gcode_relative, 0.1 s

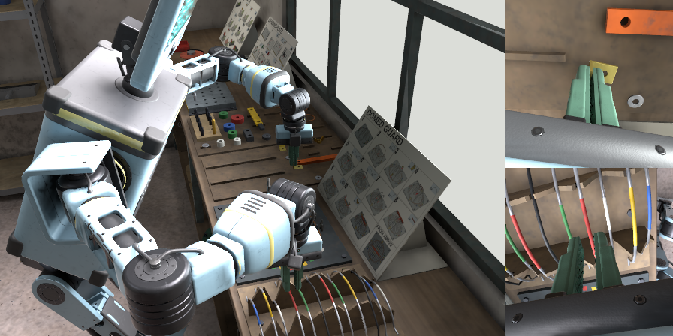R 460 -269 124, 1 0 -100, -95 -31 -1, 13. L 461 360 45, -1 0 -100, 99 12 -1, 2. Base. Camera 464 -1029 868, -8 85 -52, 100 7 -4

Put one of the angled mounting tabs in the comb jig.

T2 G91 G1 X4.6 Y-20.7 Z5.8 A-0.1 B0.0 C1.0 S0.0
